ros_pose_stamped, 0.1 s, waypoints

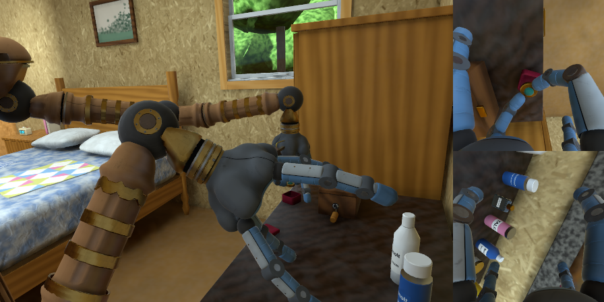R 660 -491 238, 77 -33 -54, 22 -67 71, 195, tips 0 -110 179, 109 0 179, 0 109 179, -109 0 179. L 888 48 70, -1 0 -100, -100 7 1, 25, tips 0 22 163, 125 0 173, 0 -22 163, -124 0 173. Camera 425 -836 473, 26 93 -27, 96 -29 -7
right_pose: {position: {x: 0.6597, y: -0.4913, z: 0.2382}, orientation: {x: 0.837, y: 0.265, z: 0.363, w: 0.312}}
right_gripper: {position: 0.1954}
right_thumb: {thumb_x: 0.0000, thumb_y: -0.1096, thumb_z: 0.1789}
right_index: {index_x: 0.1095, index_y: 0.0000, index_z: 0.1790}
right_middle: {middle_x: 0.0000, middle_y: 0.1095, middle_z: 0.1790}
right_ring: {ring_x: -0.1095, ring_y: 0.0000, ring_z: 0.1790}
left_pose: {position: {x: 0.8880, y: 0.0481, z: 0.0697}, orientation: {x: 0.681, y: -0.732, z: -0.003, w: 0.002}}
left_gripper: {position: 0.0249}
left_thumb: {thumb_x: 0.0000, thumb_y: 0.0220, thumb_z: 0.1632}
left_index: {index_x: 0.1246, index_y: 0.0000, index_z: 0.1730}
left_middle: {middle_x: 0.0003, middle_y: -0.0225, middle_z: 0.1635}
left_ring: {ring_x: -0.1239, ring_y: 0.0000, ring_z: 0.1730}

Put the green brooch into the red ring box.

right_pose: {position: {x: 0.6606, y: -0.4910, z: 0.2376}, orientation: {x: 0.836, y: 0.265, z: 0.365, w: 0.313}}
right_index: {index_x: 0.1094, index_y: 0.0000, index_z: 0.1790}
right_middle: {middle_x: 0.0000, middle_y: 0.1094, middle_z: 0.1790}
right_ring: {ring_x: -0.1094, ring_y: 0.0000, ring_z: 0.1790}
left_pose: {position: {x: 0.8951, y: 0.0569, z: 0.0670}, orientation: {x: 0.678, y: -0.735, z: -0.001, w: -0.002}}
left_gripper: {position: 0.0108}
left_thumb: {thumb_x: 0.0000, thumb_y: 0.0182, thumb_z: 0.1609}
left_index: {index_x: 0.1217, index_y: 0.0000, index_z: 0.1742}
left_middle: {middle_x: 0.0003, middle_y: -0.0165, middle_z: 0.1602}
left_ring: {ring_x: -0.1223, ring_y: 0.0000, ring_z: 0.1743}
